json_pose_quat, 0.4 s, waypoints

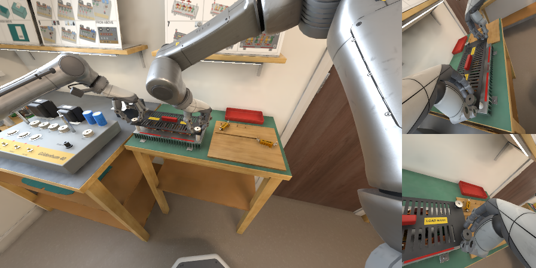R 547 -23 100, 0 1 -100, 54 -84 -1, 28, tips 15 29 134, 26 74 136, 6 74 135, -11 45 63. L 631 242 99, 0 1 -100, -28 96 1, 27, tips 15 -30 134, 25 -74 135, 7 -74 135, -11 -45 62. Base. Head -5 41. Camera 139 -4 421, 75 -6 -65, -8 -100 0
{"right": {"position": [0.547, -0.023, 0.100], "rotation": [0.006, -0.959, -0.282, -0.004], "gripper": 0.028, "thumb": [0.015, 0.029, 0.134], "index": [0.026, 0.074, 0.136], "middle": [0.006, 0.074, 0.135], "ring": [-0.011, 0.045, 0.063]}, "left": {"position": [0.631, 0.242, 0.099], "rotation": [0.001, -0.143, 0.990, 0.004], "gripper": 0.027, "thumb": [0.015, -0.030, 0.134], "index": [0.025, -0.074, 0.135], "middle": [0.007, -0.074, 0.135], "ring": [-0.011, -0.045, 0.062]}, "base": [0.000, 0.000, 0.000], "head": [-0.082, 0.708]}

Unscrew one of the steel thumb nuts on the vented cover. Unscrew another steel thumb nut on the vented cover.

{"right": {"position": [0.549, -0.024, 0.096], "rotation": [0.000, -1.000, 0.031, 0.001], "gripper": 0.018, "thumb": [0.016, 0.035, 0.134], "index": [0.025, 0.069, 0.135], "middle": [0.007, 0.070, 0.135], "ring": [-0.011, 0.043, 0.071]}, "left": {"position": [0.633, 0.239, 0.097], "rotation": [-0.002, 0.172, 0.985, -0.003], "gripper": 0.019, "thumb": [0.016, -0.037, 0.134], "index": [0.026, -0.072, 0.136], "middle": [0.007, -0.072, 0.136], "ring": [-0.011, -0.043, 0.071]}}
